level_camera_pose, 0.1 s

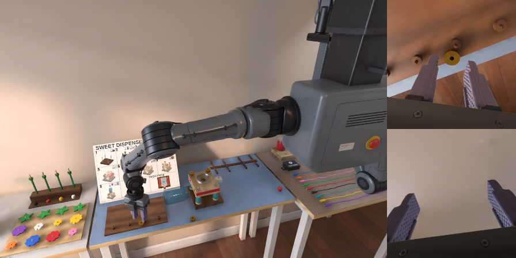R 598 372 1229, -27 -30 91, -87 49 -9, 94. L -256 783 715, 0 100 0, 94 0 -34, 37. Base. Camera 845, -1 44 90, 100 2 0
R650593557473470591413549491094 L436696429500600500594500466037 B500500500

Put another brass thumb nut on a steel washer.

L436697429500600500594500466037
